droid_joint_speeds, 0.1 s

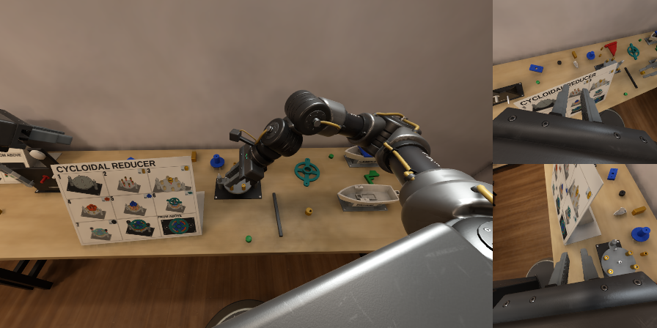R joints 65 42 -61 126 -70 -13 -87, 470 -105 246, 22 61 -77, 94 -34 0, 23. L joints 95 52 -69 103 -74 6 -84, 598 252 415, 41 -49 -77, -77 -64 0, 23. Torso joints 818. Base. Camera 124 -27 711, 62 -23 -75, -35 -94 0

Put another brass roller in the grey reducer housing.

[0.01, 0.00, 0.00, 0.04, -0.01, -0.02, 0.04, 0.79, 0.00, 0.03, 0.01, 0.05, 0.00, 0.00, 0.02, 0.79, 0.000, 0.262, 0.000, 0.01]
